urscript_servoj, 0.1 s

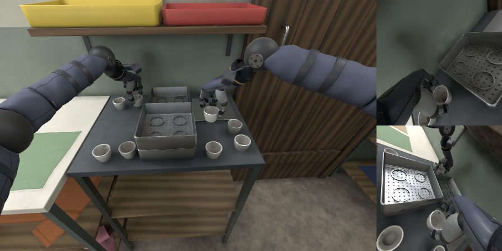R joints 102 37 -90 92 95 -60 9, 587 -76 102, 0 0 -100, 67 75 0, 28, tips 15 17 124, 15 74 126, 6 44 63, -10 42 56, -22 41 52. L joints 90 28 -78 51 78 -62 6, 759 220 51, 0 0 -100, -96 28 0, 27, tips 15 -17 124, 15 -73 126, 6 -45 63, -10 -42 57, -21 -41 52. Torso joints 496. Base. Head 0 40. Camera 136 0 417, 77 0 -64, 0 -100 0
servoj([1.7876, 0.6477, -1.5712, 1.6118, 1.6583, -1.0493, 0.1526]) # right
rq_move(182) # right
set_thumb([0.015, 0.017, 0.124]) # right
set_index([0.015, 0.074, 0.126]) # right
set_middle([0.006, 0.044, 0.063]) # right
set_ring([-0.010, 0.042, 0.056]) # right
set_little([-0.022, 0.041, 0.052]) # right
servoj([1.5661, 0.4843, -1.3579, 0.8840, 1.3629, -1.0860, 0.1114]) # left
rq_move(183) # left
set_thumb([0.015, -0.017, 0.124]) # left
set_index([0.015, -0.073, 0.126]) # left
set_middle([0.006, -0.045, 0.063]) # left
set_ring([-0.010, -0.042, 0.057]) # left
set_little([-0.021, -0.041, 0.052]) # left
set_torso([0.496])
set_base([0.000, 0.000, 0.0000])
set_head([-0.0006, 0.6968])

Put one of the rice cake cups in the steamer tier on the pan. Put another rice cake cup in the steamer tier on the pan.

servoj([1.8476, 0.6147, -1.5662, 1.5696, 1.7089, -1.0918, 0.1473]) # right
rq_move(222) # right
set_thumb([0.016, 0.025, 0.123]) # right
set_index([0.016, 0.065, 0.124]) # right
set_little([-0.021, 0.040, 0.051]) # right
servoj([1.5662, 0.5592, -1.3600, 1.0263, 1.3460, -1.1085, 0.1848]) # left
rq_move(223) # left
set_thumb([0.016, -0.025, 0.123]) # left
set_index([0.016, -0.065, 0.124]) # left
set_middle([0.006, -0.044, 0.063]) # left
set_ring([-0.010, -0.042, 0.056]) # left
set_base([0.000, 0.000, -0.0003])
set_head([0.0013, 0.6969])
